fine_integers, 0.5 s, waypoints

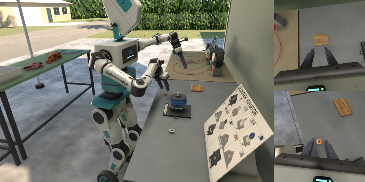R 351 148 58, 13 46 -88, 96 -27 0, 46. L 449 353 190, 41 11 -91, 27 -96 0, 46. Base. Camera 781 -1136 625, -43 81 -40, 89 45 -3
35104,14833,5820,-22170,-16810,-5719,4569,44877,35336,18953,-29833,-4114,-6597,4585,0,0,0

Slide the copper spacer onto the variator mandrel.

35478,15716,1919,-22187,-16777,-5748,4569,44901,35293,18955,-29832,-4106,-6604,4585,0,2,1
